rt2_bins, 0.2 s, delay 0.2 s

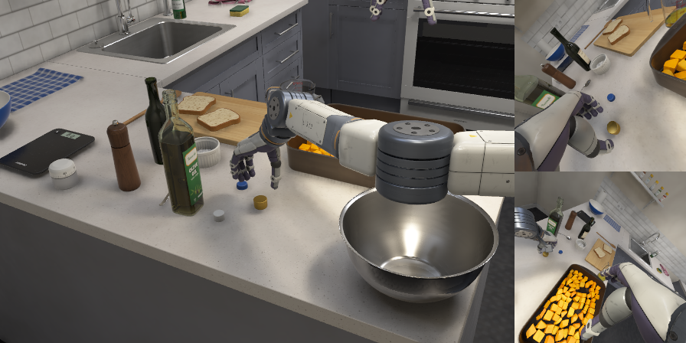R 539 -82 1287, 0 0 -100, 100 0 0, 96, tips 15 -12 123, 21 106 124, 4 106 125, -13 107 122, -28 104 102. L 750 166 988, 0 0 -100, -98 20 0, 55, tips 14 -12 125, 21 -82 125, 4 -82 125, -12 -83 122, -27 -85 109. Camera 228 980 1595, 47 -71 -52, -86 -51 -7

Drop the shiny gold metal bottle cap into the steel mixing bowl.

0 128 128 128 128 128 128 0 128 128 128 128 128 128 128 128 128 128 128 128 128 128 128 130 128 112 127 127 128 131 128 127 128 128 130 128 128 130 128 128 131 128 128 130 128
